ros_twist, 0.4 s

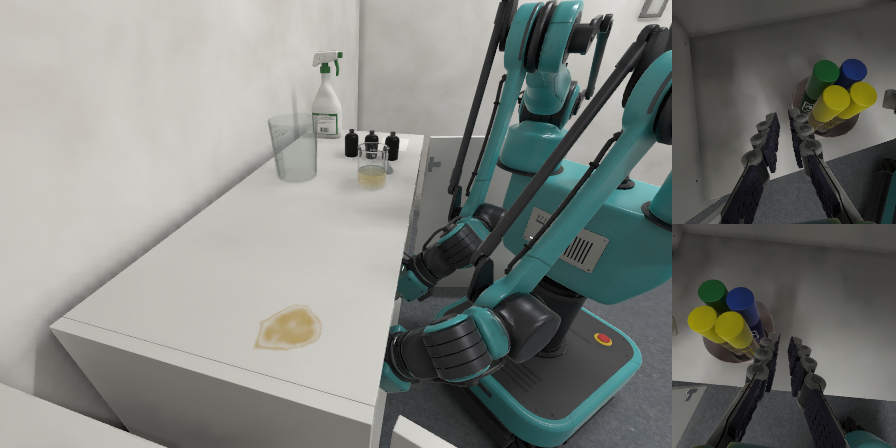R 619 -105 594, 47 -43 -77, -76 -65 -10, 13. L 737 -4 592, 29 -59 -75, -78 -60 18, 14. Camera 908 294 1123, -40 -75 -53, -88 48 -2

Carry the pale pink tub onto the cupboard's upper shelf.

right_twist: {linear: {x: -0.105, y: 0.078, z: 0.101}, angular: {x: 0.00, y: 0.00, z: 0.00}}
right_gripper: {position: 0.060}
left_twist: {linear: {x: -0.058, y: 0.113, z: 0.095}, angular: {x: 0.00, y: 0.00, z: 0.00}}
left_gripper: {position: 0.060}
